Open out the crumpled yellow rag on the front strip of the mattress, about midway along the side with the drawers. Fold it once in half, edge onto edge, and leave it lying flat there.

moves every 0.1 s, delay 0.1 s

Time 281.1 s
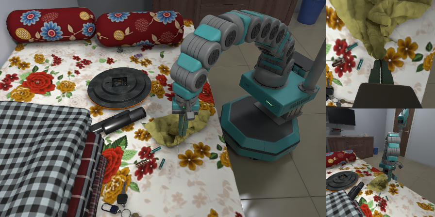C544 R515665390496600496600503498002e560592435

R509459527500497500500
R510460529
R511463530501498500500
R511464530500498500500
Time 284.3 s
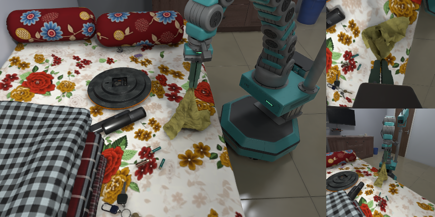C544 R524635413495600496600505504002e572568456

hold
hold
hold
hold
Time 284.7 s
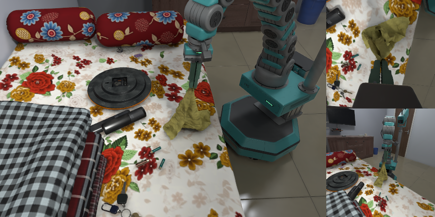C544 R524635413495600496600505504002e572568456

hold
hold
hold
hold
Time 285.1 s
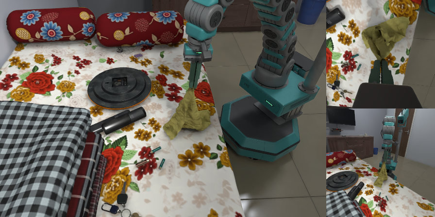C544 R524635413495600496600505504002e572568456

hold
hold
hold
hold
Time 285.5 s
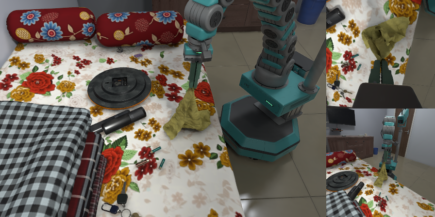C544 R524635413495600496600505504002e572568456

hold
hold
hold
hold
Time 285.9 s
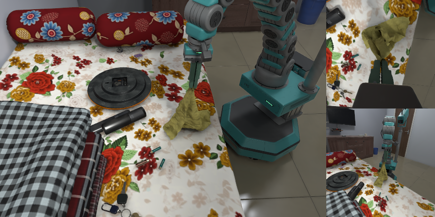C544 R524635413495600496600505504002e572568456

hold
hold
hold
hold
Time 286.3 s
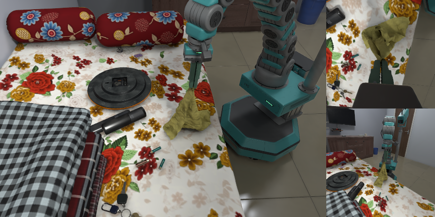C544 R524635413495600496600505504002e572568456

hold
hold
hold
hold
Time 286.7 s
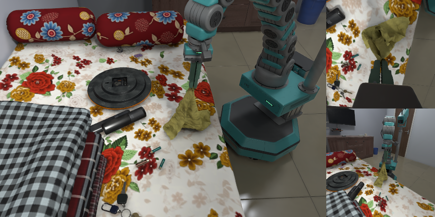C544 R524635413495600496600505504002e572568456

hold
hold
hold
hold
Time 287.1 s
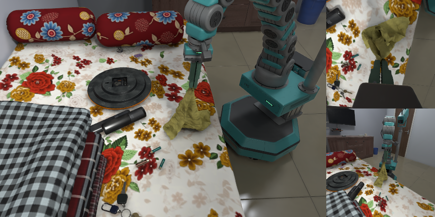C544 R524635413495600496600505504002e572568456

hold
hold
R500500494499500500500
R500503486498500501500
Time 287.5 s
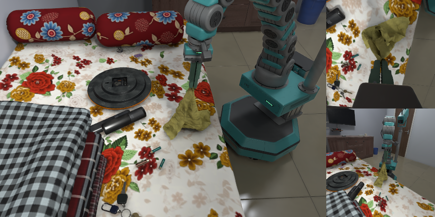C544 R524635413495600496600505504002e572568456

R501507473497500502500
R502509463496500503500
R501514458496499504500
R501517458496499504500
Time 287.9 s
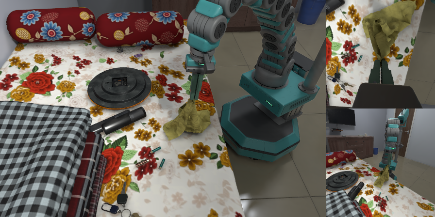C544 R524639399493599492600508504002e572572449

R501522459496500502500
R500525461497500501500
R500528464497500501500
R501532467
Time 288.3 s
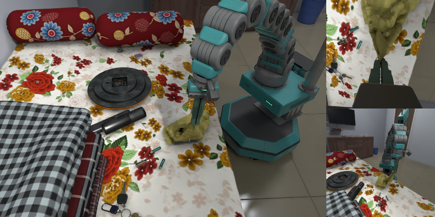C544 R524649381490599488599510504002e571581437

R500534471498500501500
R499534473
R500534477499500500500
R500533481
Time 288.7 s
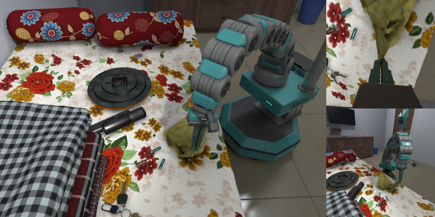C544 R524665368490599487599511504002e569592427

R500532483500500500500
R500533484
R499533485500500499500
R499530487
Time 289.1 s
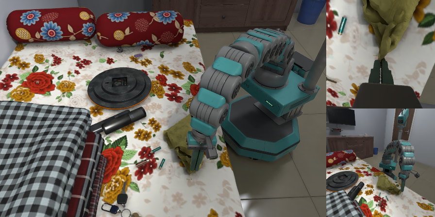C544 R524680360491599488599510504002e567604419

R500525490
R501516494500500500500
R500506498
hold
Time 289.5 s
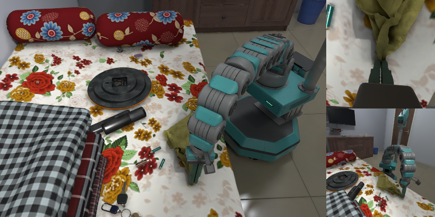C544 R524690356492599488600509504002e565612414

hold
hold
R500499500
hold
hold
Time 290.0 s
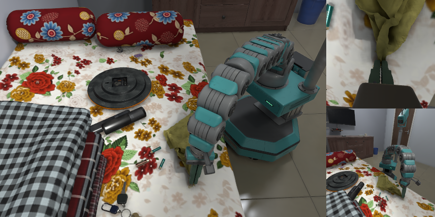C544 R524690356492599488600509504002e565613414

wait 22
R500499501500500500522
hold
hold
hold
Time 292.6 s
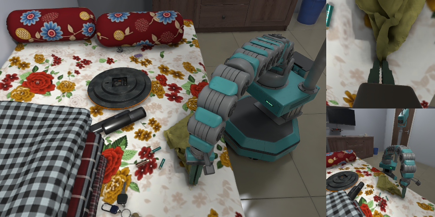C544 R524690356492599488600509504009e565613414

hold
hold
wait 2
R500492501
R500484501
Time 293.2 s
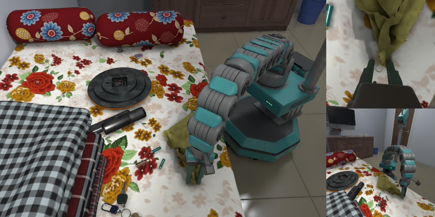C544 R524690356492599488600509504024e565613414

R502473504500499500500
R503466508500496500509
R503466513501490500500
R505472518502485500517
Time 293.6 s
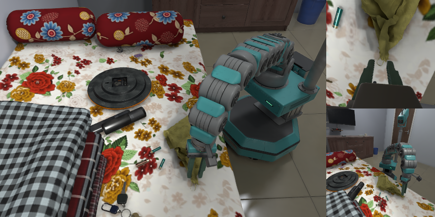C544 R524680358492599488599509507024e565608416

R506477521503483500500
R506478522503482501525
R506479522502482500500
R507478523502483500514
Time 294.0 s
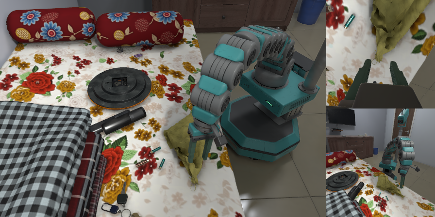C544 R526670366494599489595509531042e567598423

R507479523503483500500
R507478523503482500508
R507479523503482500500
R507479523503482500508
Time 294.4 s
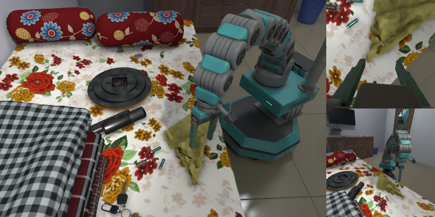C544 R529660376496600491583508556064e570588430

R506478524503483500500
R506478524503483500507
R506480522503484500500
R505482519502486500500
